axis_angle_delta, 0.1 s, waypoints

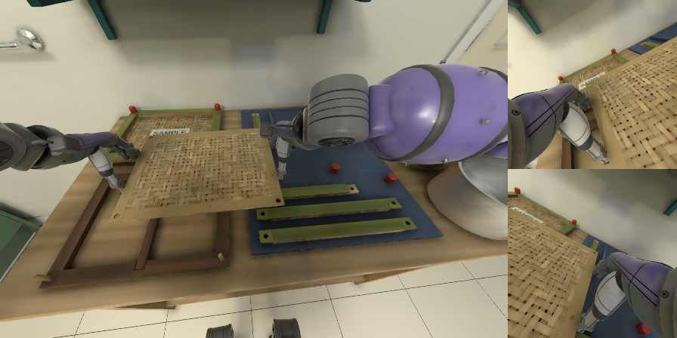R 475 -89 74, 1 13 -99, 100 -5 0, 92, tips 14 -7 124, 23 100 125, 6 101 125, -10 41 66. L 470 265 74, 1 -14 -99, -100 -6 0, 92, tips 15 7 124, 21 -100 125, 4 -100 125, -12 -101 122. Base. Head -5 50. Camera 190 -7 383, 64 -6 -77, -9 -100 0

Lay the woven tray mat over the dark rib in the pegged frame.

right position: -3.2 5.0 0.1; rotation: 0.92 0.38 -0.08 0.5; gripper: 9.3; thumb: 0.4 0.0 0.0; index: 0.3 0.0 0.0; middle: 0.0 0.0 0.0; ring: 0.0 0.0 0.0
left position: -3.3 4.3 0.1; rotation: -0.29 -0.05 -0.96 0.7; gripper: 9.2; thumb: 0.4 0.0 0.0; index: 0.2 0.1 0.1; middle: 0.0 -0.1 0.0; ring: 0.0 0.0 0.0
base: 0.0 0.0 0.0
head: 0.8 -0.3
